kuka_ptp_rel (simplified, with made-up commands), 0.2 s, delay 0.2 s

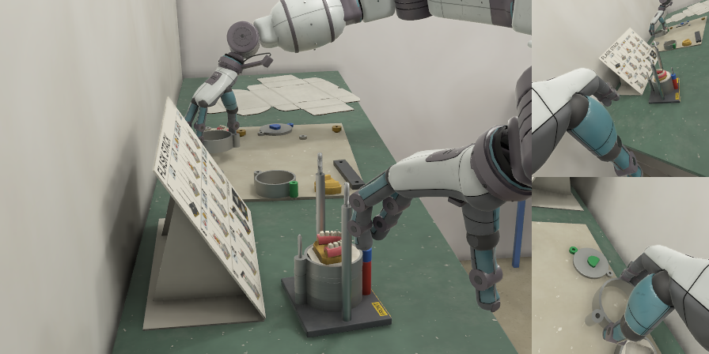R joints 119 66 -107 70 121 -46 -44, 809 -566 70, 0 -1 -100, 82 57 0, 83, tips 23 8 154, 30 113 157, 5 111 155. L joints 82 99 -53 107 134 -60 -46, 551 501 262, 3 -23 -97, -66 73 -19, 119, tips 22 14 152, 30 -130 154, 6 -130 154. Torso joints 451. Base. Camera 734 1163 620, -3 -93 -36, -100 4 -4

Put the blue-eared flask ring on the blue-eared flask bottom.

R: PTP_REL {A1 0.13, A2 0.15, A3 0.01, A4 0.22, A5 -0.14, A6 -0.04, A7 0.13}
R: GRIP(68.9)
L: PTP_REL {A1 0.02, A2 0.14, A3 -0.06, A4 0.06, A5 0.14, A6 0.05, A7 -0.13}
